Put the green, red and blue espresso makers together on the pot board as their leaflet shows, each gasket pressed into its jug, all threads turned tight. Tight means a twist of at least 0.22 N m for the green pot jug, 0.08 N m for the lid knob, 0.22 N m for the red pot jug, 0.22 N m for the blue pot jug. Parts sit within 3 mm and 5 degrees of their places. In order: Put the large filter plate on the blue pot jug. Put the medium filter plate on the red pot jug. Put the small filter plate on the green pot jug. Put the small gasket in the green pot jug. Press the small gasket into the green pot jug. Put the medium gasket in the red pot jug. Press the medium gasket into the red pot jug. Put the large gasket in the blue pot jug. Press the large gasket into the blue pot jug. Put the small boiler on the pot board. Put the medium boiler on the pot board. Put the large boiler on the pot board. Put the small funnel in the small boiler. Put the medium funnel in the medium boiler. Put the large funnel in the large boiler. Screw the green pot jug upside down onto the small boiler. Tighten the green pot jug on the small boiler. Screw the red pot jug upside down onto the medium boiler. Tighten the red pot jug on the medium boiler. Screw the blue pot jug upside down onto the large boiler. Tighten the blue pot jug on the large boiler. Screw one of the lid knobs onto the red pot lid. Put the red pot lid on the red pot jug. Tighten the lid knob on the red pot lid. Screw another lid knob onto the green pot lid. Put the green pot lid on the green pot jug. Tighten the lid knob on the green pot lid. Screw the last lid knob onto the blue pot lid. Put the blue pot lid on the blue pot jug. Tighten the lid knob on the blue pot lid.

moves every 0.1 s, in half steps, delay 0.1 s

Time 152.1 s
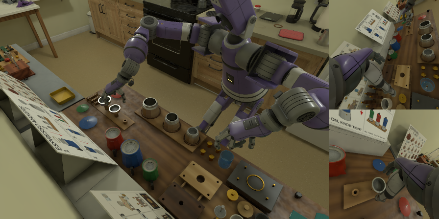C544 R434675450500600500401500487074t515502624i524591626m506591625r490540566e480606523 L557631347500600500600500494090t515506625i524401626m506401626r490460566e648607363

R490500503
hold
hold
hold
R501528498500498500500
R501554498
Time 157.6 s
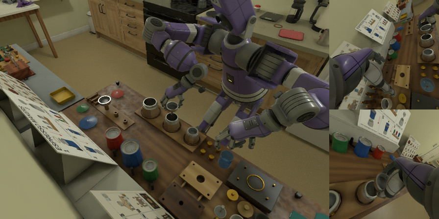C544 R510666430495600505401495486051t515514624i524580626m506580625r490542556e488593480 L557631347500600500600500494090t515506625i524401626m506401626r490460566e648607363

R500526500
R500554500498500499500
R500562500
R500554500498500499500
R500540500e501520490
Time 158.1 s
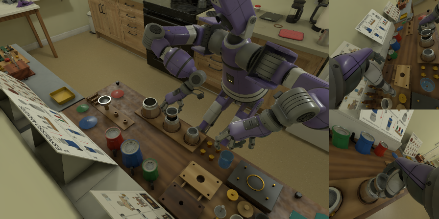C544 R510677430495600504401496486051t515514624i524580626m506580625r490542556e488599478 L557631346500600500600500494090t515506625i524401626m506401626r490460566e648607363

R500524500
R500514500
R500510500
R500506500
hold
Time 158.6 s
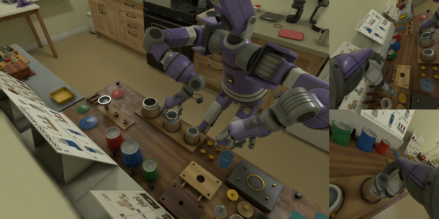C544 R510682430495600504401496486051t515514624i524580626m506580625r490542556e488603477 L557631347500600500600500494090t515506625i524401626m506401626r490460566e648607363

hold
R499506502t500506500i500497500m500496500
R499508502t501500500i500499500m500499500
R499510502t500499500i500501500m500501500
R500510500t500498500i500502500m500502500
Rt500499500i500503500m500503500
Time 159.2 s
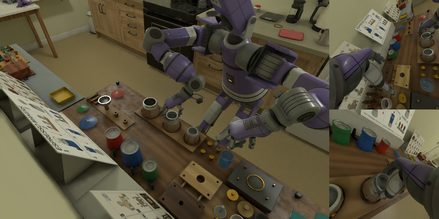C544 R510683430495600503401496486054t515512624i524580626m506580626r490542556e488604477 L557631347500600500600500494090t515506625i524401626m506401626r490460566e648607363

Rt501499500i500503500m500503500
R499500502t501494500i500508500m500508500r500499504
R499486502i499507500m500508500r500499505
R499468502t501495501m500505500r500500506
R500458500t500499501i500500499m500501500r500499506
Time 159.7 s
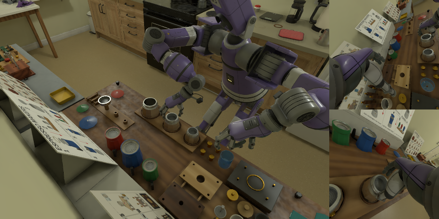C544 R510681430495600504401496486069t515505624i524589626m506589625r490541560e488603477 L557631347500600500600500494090t515506625i524401626m506401626r490460566e648607363

R500456500t500501500i500498500m500499500r500499505
R498460499m500498500
R500470500m500499500e502478505
R500480500e502478505
Re502492501
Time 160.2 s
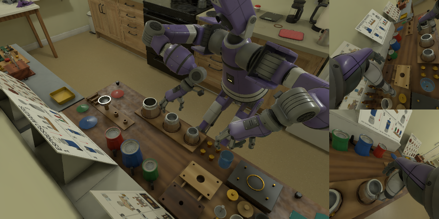C544 R510671430495600504401496486068t515505624i524588626m506589625r490540566e488597480 L557631347500600500600500494090t515506625i524401626m506401626r490460566e648606363

hold
hold
hold
hold
R459500515498508499500t500497500i500503500m500502500
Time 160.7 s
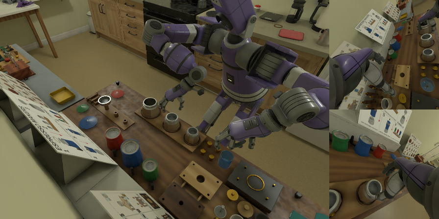C544 R510671430495600504401496486068t515505624i524588626m506589625r490540566e488596480 L557631347500600500600500494090t515506625i524401626m506401626r490460566e648606363

R415502531498518499500t500492500i500508500m500508500
R397502540498522499500m500507500e476498580
R397502540498522499500e480498580
R398500536498520499500e486500574
R398502536497520501500e489506566
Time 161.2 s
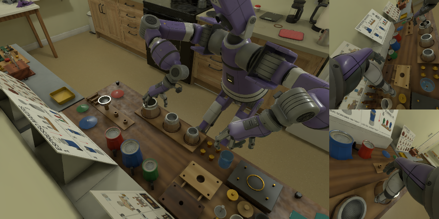C544 R490671438497600503400497501083t515498624i524596626m506595625r490540566e482596497 L557631347500600500600500494090t515506625i524401626m506401626r490460566e648607363

R397502538497522501500e493510557
R399502538498522499500e497504550
R401506539498522499500e498508542
R397500538498522499500e498512535
R398498536497520501500e499510527
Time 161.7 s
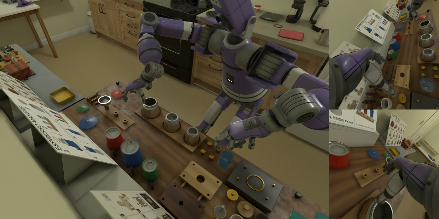C544 R459672449498600502403498524083t515497624i524596626m506596625r490540566e481598512 L557631347500600500600500494090t515506625i524401626m506401626r490460566e648607363

R397504538498520499500e498510516
R398504536498522499500e498510506
R398502536498522499500e499510497
R400502537499520502500
R404502536499520502500
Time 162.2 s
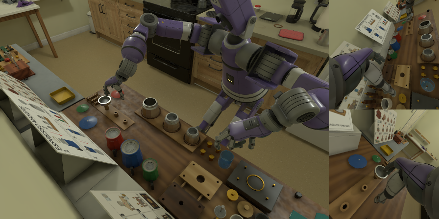C544 R430672459500600500410500543083t515497624i524596626m506596625r490540566e480601516 L557631347500600500600500494090t515506625i524401626m506401626r490460566e648607363

R422502528500516500500
R443502518500512500500
R471500509499506502500
hold
hold
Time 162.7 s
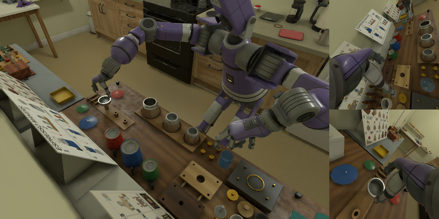C544 R415673465501600500415501553083t515497624i524596626m506596625r490540566e479605511 L557631346500600500600500494090t515506625i524401626m506401626r490460566e648607363

hold
hold
R498528499
R498554499
R500558500e498524487
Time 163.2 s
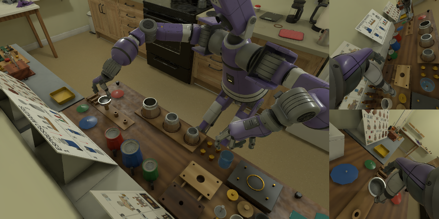C544 R415677465500600500415500553083t515497624i524596626m506596625r490540566e479606511 L557631347500600500600500494090t515506625i524401626m506401626r490460566e648607363

R500548500e500520489
R500532500e499516491
R500520500e499512496
R500510500e499504496
hold
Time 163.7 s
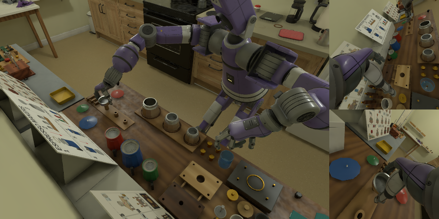C544 R414686465500600500415500553083t515497624i524596626m506596625r490540566e479611508 L557631347500600500600500494090t515506625i524401626m506401626r490460566e648606363

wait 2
Rt500504500i500498500m500497500
Rt500506500i500496500m500495500
Rt500506500
Rt500506500i500496500m500495500
Rt500506500i500496500m500495500
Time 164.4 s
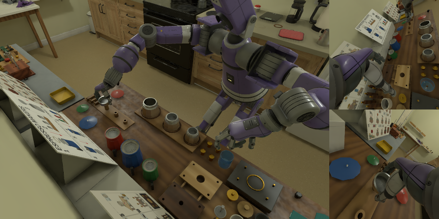C544 R414687465500600500415500553076t515502624i524593626m506592625r490540566e479611508 L557631347500600500600500494090t515506625i524401626m506401626r490460566e648606363

Rt500506500i500496500m500495500
Rt500505500i500496500m500495500
Rt499500500i500496500m500499500
Ri500496500
Rt500501500i500501500
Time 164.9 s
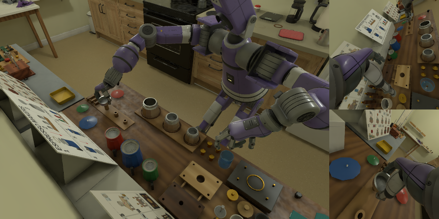C544 R414687465500600500415500553064t515508624i523587626m506586626r490540566e479611508 L557631347500600500600500494090t515506625i524401626m506401626r490460566e648606363

Rt501507500i500500499m500497500
Rt501512500i500498500m500495499r500500497
R500496500t501513500i500495500m500494499
R500476500i500494501m500493499r500500497
R500456500t500511499i499493500m500492499r500500497
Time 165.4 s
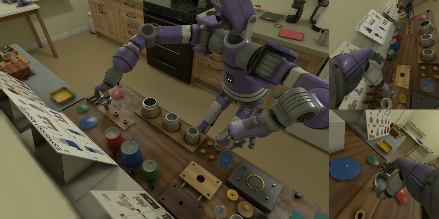C544 R414686465500600500415500553061t515510624i524587625m506586625r490540563e479611508 L557631347500600500600500494090t515506625i524401626m506401626r490460566e648606363

R504446499
R513444498r500500497
R543438494502502501500r500501497
R574436490e504454529
R594444487503500499500e508454524
